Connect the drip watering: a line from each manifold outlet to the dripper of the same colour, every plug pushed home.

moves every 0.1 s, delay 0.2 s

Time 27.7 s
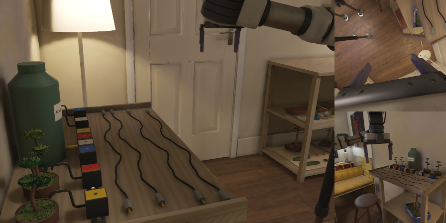C519 R550532527500600501400500500110e536492439

hold
B501497500
B502490500
B504480500
B506472500
B507466500
B507465500
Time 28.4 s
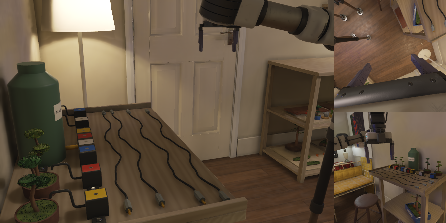C519 R550531530500600501400500500110e536492443

B507468500
B505474499
B503483499
B501493500
hold
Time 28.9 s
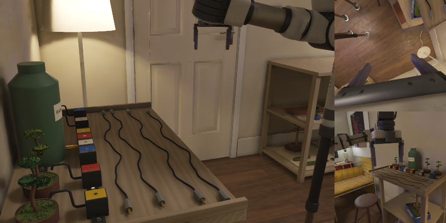C519 R547532549500600501400500500110e533492460

hold
hold
hold
hold
hold
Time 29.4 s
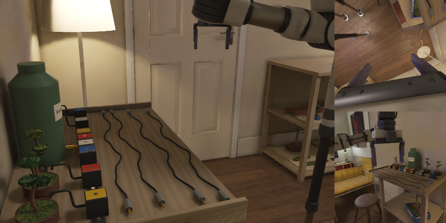C519 R547532550500600501400500500110e533492462

hold
R502501501501499498500
R506502504502499495500
R510503506504498491500e499507497
R514504509506496487500e500506494
R517502512508494484500e499512493
R520500515510493480500e499517492
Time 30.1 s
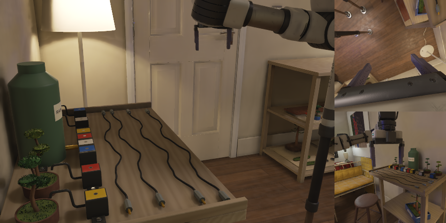C519 R549532551507600504400507498110e532494461

R523496518511491476500e500517491
R523490521512489472500e500520490
R521482524514486468500e501523489
R516474527515483465500e501527487
R509465528515481462500e502531489
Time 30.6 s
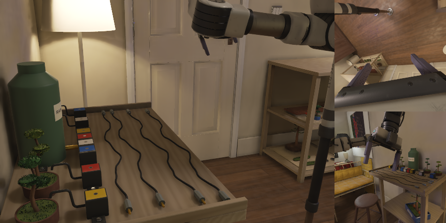C519 R560531559542587524412546489110e532502457

R498456529515479459500e504531487
R482452527514476455500e505533488
R464448524513474452500e507534487
R444450518512473449500e509538487
R425454511511472446500e511538488
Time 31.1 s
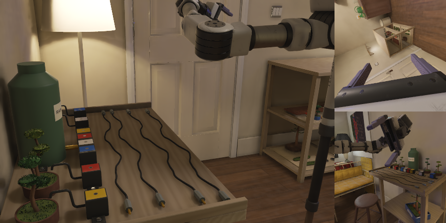C519 R562511574571533562469594485110e534516451

R407468502510471443500e514539486
R392486492508471440500e516540488
R381508481506472439500e518539488
R374527464505469445500e519533485
R374537445502466453500
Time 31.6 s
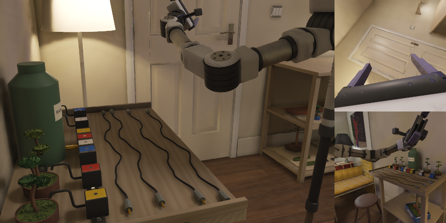C519 R520492578526465590565575511110e540536444

R382542437501469453500
R397548443506476444500
R415559455513482435500
R435569463518485432500
R455575468520486433500
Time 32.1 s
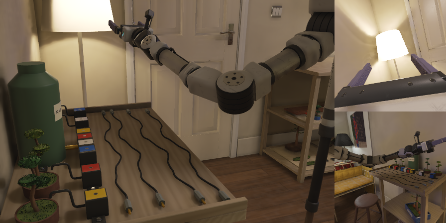C519 R459511553445475580583493555110e547546437

R473577472520486435500
R487571473520486437500e497502508
R495557467520484440500e497495502
R499538461519481446500e496489498
R502523459518480452500e496488496
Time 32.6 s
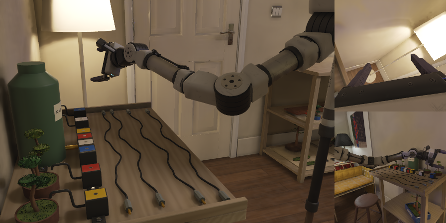C519 R437549536430533564503412548110e546547441

R505514462517481457500e497488495
R508509467516482461500e497488495
R511504472514484464500e497488496
R513501476513486468500e498491496
R513498480511488471500e498491497
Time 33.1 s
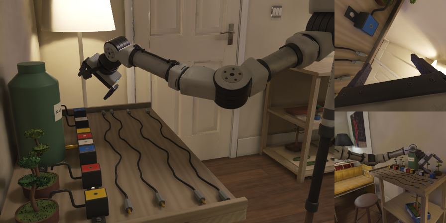C519 R439562517453565560422438507110e544542439

R513496483509490475500e498492497
R512494487508492479500e499493497
R510495490506493483500
R508495492504495487500
R506497495503497491500
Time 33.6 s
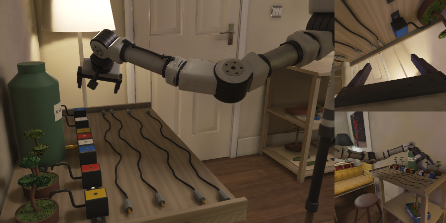C519 R446561506475571566403485480110e543538437

R503498497502499495500
hold
R500500500500500500500
hold
hold
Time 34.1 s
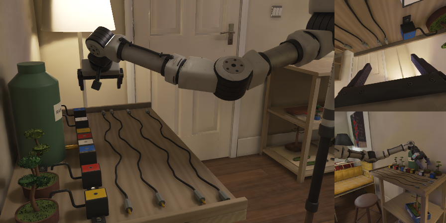C519 R448559504482571568403500474110e543536437

R501490497500500500460
R502482495500500500460
R502490495500500500460
R501509498
R499528503500500500460
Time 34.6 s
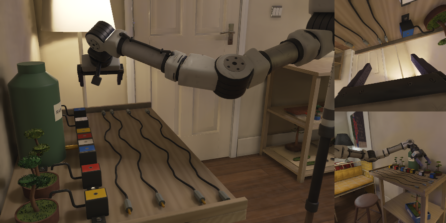C519 R448555502482571568403500474110e543535436

R497539508500500500460e503516507
R497543513500500500460e502516510
R497540515500500500466e501515512
R497532514e500512512
R497523513e500507510
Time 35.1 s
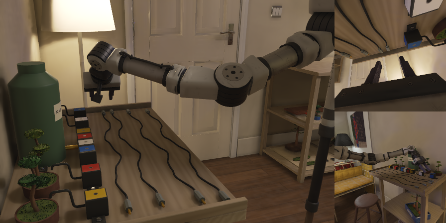C519 R448572506482571568403500474042e544541439

R498512507
R499504504
R499501501
hold
hold
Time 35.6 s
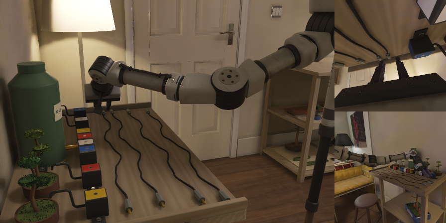C519 R447580511482571568403500474030e543544443

hold
R499497506500500501494
R498497512
R497504515500499500500
R497514513
R499518509
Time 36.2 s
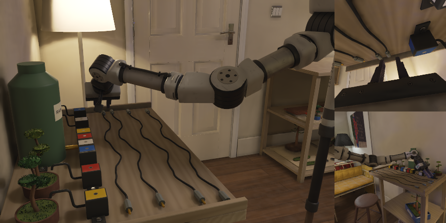C519 R446579514481571568403499474030e543544444

R500515503
R500510500
R500506500
hold
hold
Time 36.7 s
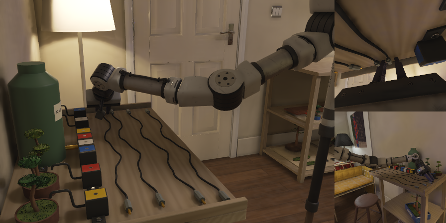C519 R446586517481571568404500473024e543546448

R500501500500500500476
hold
hold
hold
hold
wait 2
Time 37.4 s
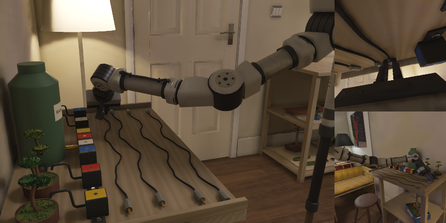C519 R446586517481571568404500473012e543547448

hold
R500491497499500500500
R501481494497502501500
R500473491493506504500
R499472489488509507500
R499474487486511507500e491472495
R499476486486511507500e491471495
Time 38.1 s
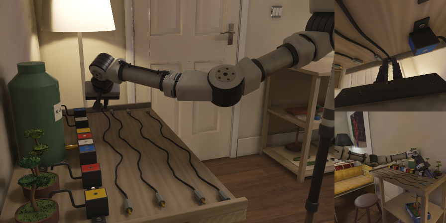C519 R446579514482574564402494479012e542543446

R498478482486511507500
R498481480485511508500
R499485477485511508500
R501489476486511507500
R501492475486511507500
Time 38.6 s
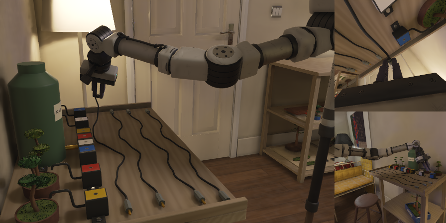C519 R445567505482587546403478503012e538530443

R501493475486511507500
R502495475485511507500
R502495475485511508500e505488485
R502496475486511508500
R502496475486511507500
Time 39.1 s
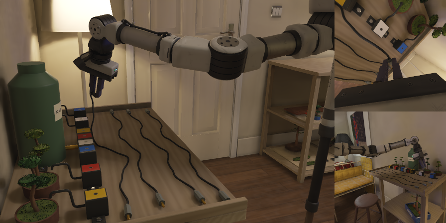C519 R445563492477593527409469529012e539524438

R502496476486511507500
R503496476486511507500
R503496476486511507500
R503496476485511507500e510490483
R503497476485511507500
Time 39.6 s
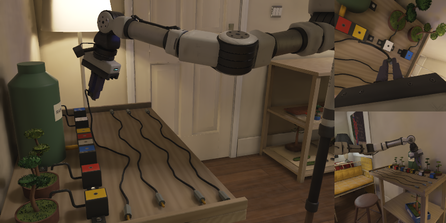C519 R447561479467594509422468554012e543520430

R503497476486511507500
R503497476486511508500
R503497476486511508500
R503499476486511507500e513494483
R501500476486510507500e515495483
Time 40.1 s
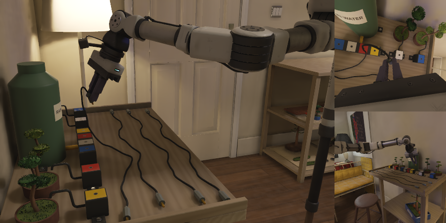C519 R448559466454589492440475576012e549516421

R499503477486511508500e513496485
R497507479486511508500
R494513483486511507500
R491517489487510507500
R493520495490508506500
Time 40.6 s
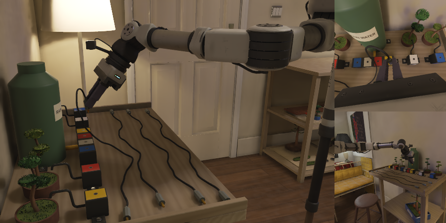C519 R448561454440578482459490591012e556515412

R496518497493505504500
R498511498
R499505499
R500502500
hold
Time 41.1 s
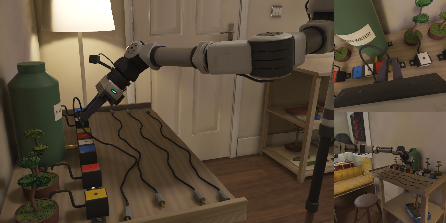C519 R445568452432570478469500595012e557519411

hold
hold
R500505501e500499500
R501510501
R500510501
R500509500
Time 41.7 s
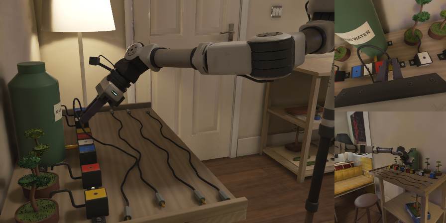C519 R445570452433571478469500595012e557519411

R500510500
R500513500
R500516500
R500519500
R500522500e500508502
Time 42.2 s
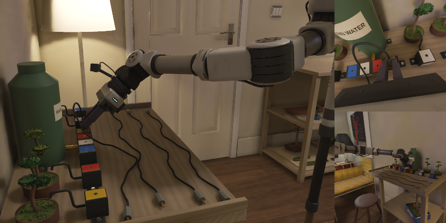C519 R445574452432570478469500595012e557522412

R500525500e499508503
R500526500e500507502
R501524500
R501515500
R501504500
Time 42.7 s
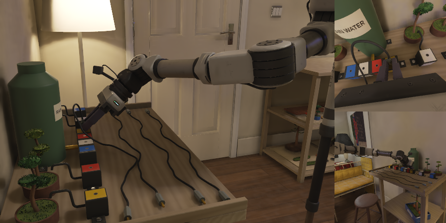C519 R445575452429567478469499595012e558524412

R501501500
R501499500
R501498500
hold
hold
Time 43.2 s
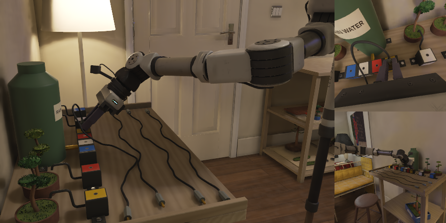C519 R445575452432570478469500595012e557523412

R500500500500500500500
hold
hold
hold
R500500500500500500512
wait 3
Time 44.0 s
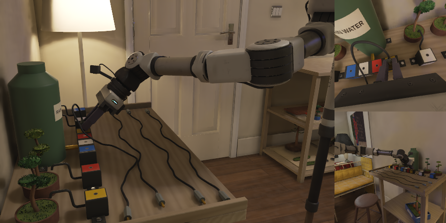C519 R445575452432570478469500595012e557523412

hold
hold
R504496501
R512488503500500499500
R518480504499502497500
R521476504496507493500
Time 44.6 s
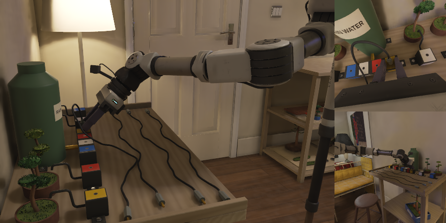C519 R445575452432570478469500595024e558522412

R521475502493510489500e503469494
R519475499492511487500e502467495
R518477495492512486500
R517481487492512486500
R515486480492511486500
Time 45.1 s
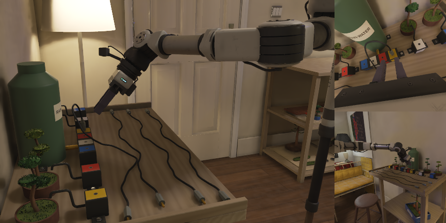C519 R454564454438576480480510597024e561511408

R513493475492511487500
R512499473492512487500e507485496
R511503471492512487500
R510504471492511487500
R510506471492511486500
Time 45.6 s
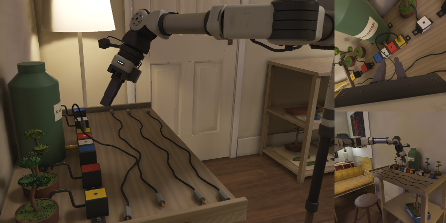C519 R463557443456587479508527596024e564501405

R509507471492511486504
R509507471492511487500
R509507471492511487500e500495501
R509507471492512487500e499493502
R509507471492512487500
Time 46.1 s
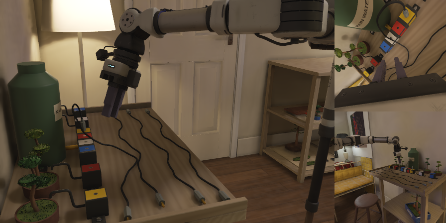C519 R468560428473592473535535587024e566498404

R508507471492511487500
R508506471492511487500
R509506471492512487500
R509507471492512487500e497497503
R509507471491511487500e496497504
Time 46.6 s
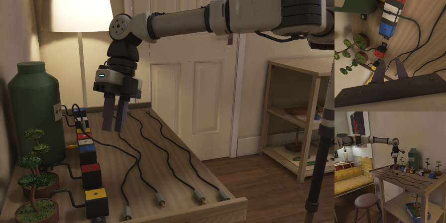C519 R473564412488593464560535572028e565496405

R508506471491511487500e496498504
R509507471492511487500e498500502
R509508471492511487500e497502502
R509509472492512487500e496503502
R508510473492512487500e497503502
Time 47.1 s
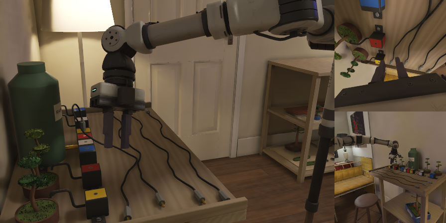C519 R477567398500588453579529554028e563496407

R508511473492511487500e497505502
R509513473492511487500e496506502
R509515474492512487500
R507515477493511488500
R506515482494508491500
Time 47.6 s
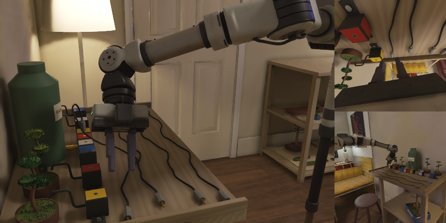C519 R481572384509579440594514532028e562498408

R504512488496505494500
R503508494
R501503498499501500500
hold
R500500500
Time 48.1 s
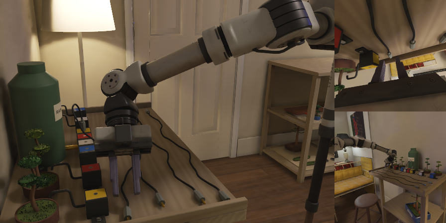C519 R484580374512571430599500517028e561502408

hold
hold
R501505494
R501510488500499500500
R502513487
R501514491
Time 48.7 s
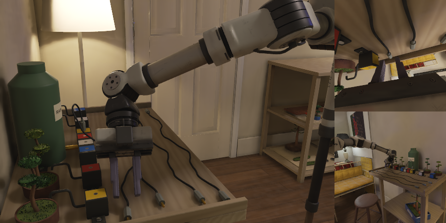C519 R485580373511571430599501516028e561502408

R501510495
R500507498
hold
hold
R500501500500500500472
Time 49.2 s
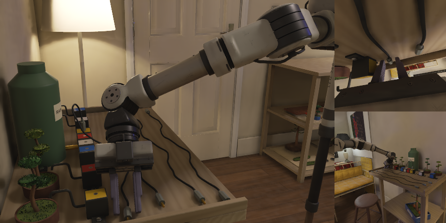C519 R485586369512571430598500517028e561507408

hold
hold
hold
hold
hold
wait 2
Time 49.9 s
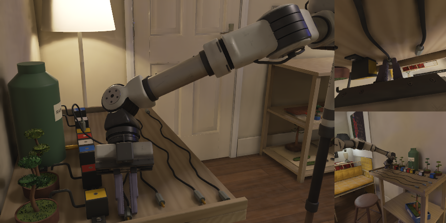C519 R485586369512570430598500517012e561507408

R499493502501500500500
R499486503502499501500e501487500
R499481503505496505500e506485496
R499481504509493510500
R499483503512491512500
R498484502513490512500
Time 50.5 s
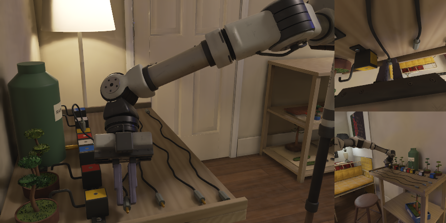C519 R485580370511574434598504521012e562503407

R498484502513490511500
R499485502512491512500
R500485501512491512500
R500485501512491512500
R499485501512491511500
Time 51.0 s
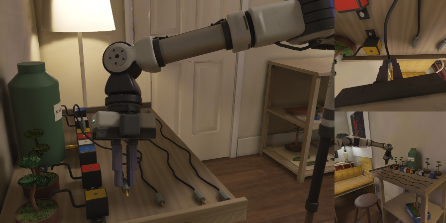C519 R484572371503589454590518540012e570499401

R499486502512491512500e516495491
R497487502512490512500e516498492
R496487503512490512500e515502492
R494489503513491512500e513504493
R492490503512491512500e512504494
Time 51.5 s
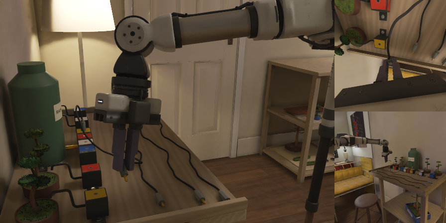C519 R483564372489596474577525559012e579498396

R491491504512491512500e511507494
R491493504512491512500
R491496503512491512500
R489498502512491512500
R489500501513491512500
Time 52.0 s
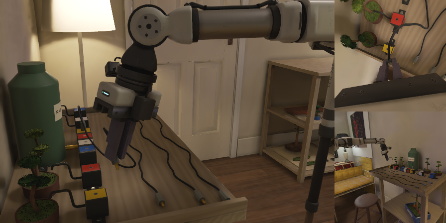C519 R479560374471595492560524577012e585501393

R490502500512491512500
R491504499512491512500
R491506499512491512500
R493508497512490512500
R494508497512491512500
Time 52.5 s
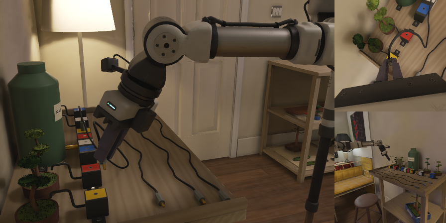C519 R474560375453588505543517589012e590510390

R495509497512491512500e514523498
R495511498512491511500e512521499
R497513499509493508500e508519500
R498513499505496505500
R499508499
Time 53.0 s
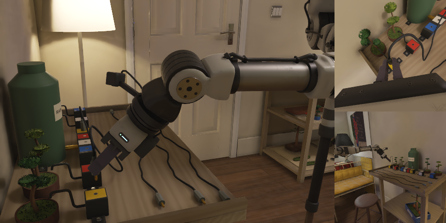C519 R471566373433573514523502597012e597522389

R500504500
R500501500500500500500
hold
hold
hold
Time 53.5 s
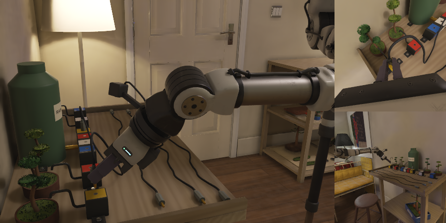C519 R470569373431571515521500598012e598526389

R500505501
R500510501
R500511501
R500509501
R500510500
R500513500
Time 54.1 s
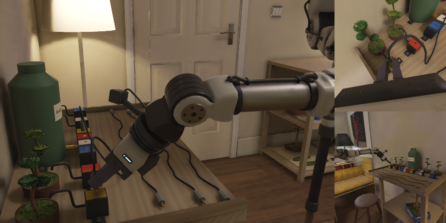C519 R470572373431571515521500598012e598528390

R500517500
R500522500
R500525500
R499530500e495507503
R499530500
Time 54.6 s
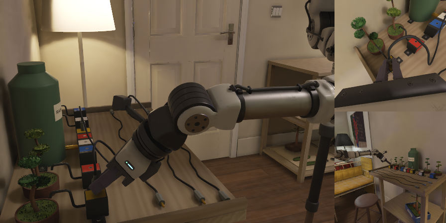C519 R471574373428568515521501598012e599531390

R499525500
R500514500
R500504500
R500500500
R500498500
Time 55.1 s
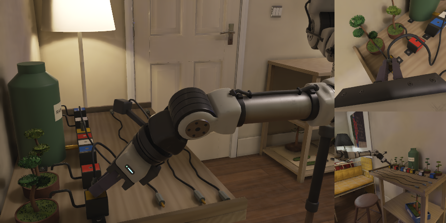C519 R470576373428568515521501598012e599532391

R500497500
hold
hold
R500500500
hold
